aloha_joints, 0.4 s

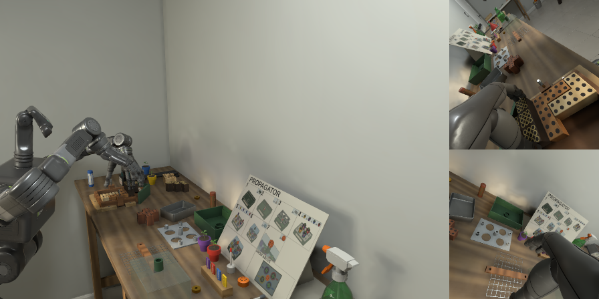R joints 132 45 -81 114 -88 94 -115, 437 -138 264, 0 0 -100, 99 10 0, 96, tips 15 -12 123, 21 106 124, 4 106 125, -13 107 122, -28 104 102. L joints 138 94 -115 114 119 -77 -45, 362 363 86, 0 0 -100, -40 92 0, 84, tips 15 3 124, 24 -96 125, 6 -97 125, -10 -42 56, -22 -42 51. Torso joints 194. Base. Camera 689 -1455 713, 8 97 -25, 100 -8 -1
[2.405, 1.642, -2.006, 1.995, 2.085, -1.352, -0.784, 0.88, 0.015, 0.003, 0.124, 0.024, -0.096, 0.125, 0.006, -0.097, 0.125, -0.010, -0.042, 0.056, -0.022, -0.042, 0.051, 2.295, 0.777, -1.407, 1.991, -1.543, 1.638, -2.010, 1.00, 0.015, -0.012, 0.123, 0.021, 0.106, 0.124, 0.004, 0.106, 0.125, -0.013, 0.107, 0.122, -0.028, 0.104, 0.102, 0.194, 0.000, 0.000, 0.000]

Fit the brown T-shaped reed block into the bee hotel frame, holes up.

[2.384, 1.651, -2.017, 2.000, 2.074, -1.328, -0.801, 0.72, 0.015, -0.010, 0.125, 0.023, -0.089, 0.126, 0.006, -0.091, 0.125, -0.010, -0.042, 0.057, -0.021, -0.042, 0.051, 2.295, 0.777, -1.407, 1.991, -1.543, 1.638, -2.010, 1.00, 0.015, -0.012, 0.123, 0.021, 0.106, 0.124, 0.004, 0.106, 0.125, -0.013, 0.107, 0.122, -0.028, 0.104, 0.102, 0.194, 0.000, 0.000, 0.000]
